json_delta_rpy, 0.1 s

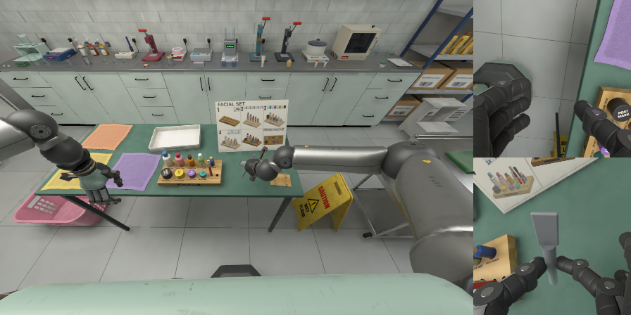R 591 -71 128, 63 18 -75, -18 -91 -37, 7, tips 0 -14 144, 23 78 145, 0 11 146, -23 78 145. L 427 452 203, 0 -1 -100, 100 1 0, 48, tips 0 34 145, 23 -32 146, 0 -32 147, -23 -32 147. Base. Camera 132 0 745, 64 -2 -77, -2 -100 0

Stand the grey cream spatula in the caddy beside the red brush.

{"right": {"position": {"x": 0.0, "y": 8.2, "z": 0.4}, "rotation": {"roll": -2.2, "pitch": -2.2, "yaw": 2.7}, "grip": 0.00}}
